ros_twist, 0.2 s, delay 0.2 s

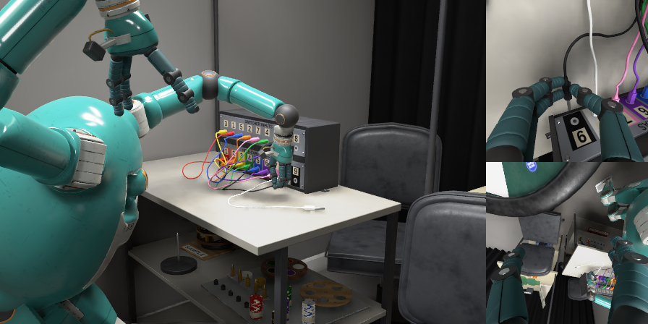R 280 -402 392, 25 25 -94, -83 55 -7, 126, tips 0 -75 146, 12 74 147, -12 74 147. L 528 368 47, -10 28 -96, -44 85 29, 6, tips 0 12 144, 12 -11 146, -12 -11 147. Base. Camera 422 -1218 490, 0 97 -23, 100 0 0

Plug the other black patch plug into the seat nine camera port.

right_twist: {linear: {x: 0.000, y: 0.000, z: 0.000}, angular: {x: 0.00, y: 0.00, z: 0.00}}
right_gripper: {position: 0.126}
right_thumb: {thumb_x: 0.000, thumb_y: 0.000, thumb_z: 0.000}
right_index: {index_x: 0.000, index_y: 0.000, index_z: 0.000}
right_middle: {middle_x: 0.000, middle_y: 0.000, middle_z: 0.000}
left_twist: {linear: {x: 0.028, y: 0.033, z: 0.000}, angular: {x: 0.02, y: 0.00, z: 0.02}}
left_gripper: {position: 0.000}
left_thumb: {thumb_x: 0.000, thumb_y: 0.000, thumb_z: 0.000}
left_index: {index_x: 0.000, index_y: 0.000, index_z: 0.000}
left_middle: {middle_x: 0.000, middle_y: 0.000, middle_z: 0.000}
cmd_vel: {linear: {x: 0.000, y: 0.000}, angular: {z: 0.00}}
